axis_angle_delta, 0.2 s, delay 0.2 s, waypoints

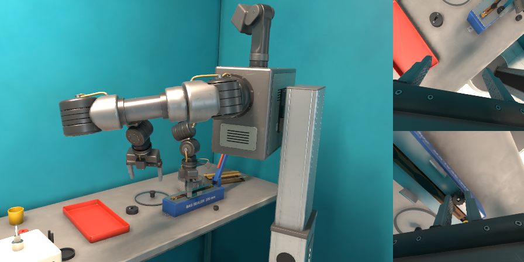R 368 -139 85, 0 0 -100, -70 71 0, 23. L 412 122 230, 14 -41 -90, -95 -32 0, 97. Base. Camera -288 1141 656, 43 -88 -20, -89 -45 4

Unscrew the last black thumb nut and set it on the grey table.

right position: 0.0 0.0 0.0; rotation: 0.00 0.00 1.00 57.4; gripper: 0.0
left position: 0.0 0.0 0.0
base: 0.0 0.0 0.0
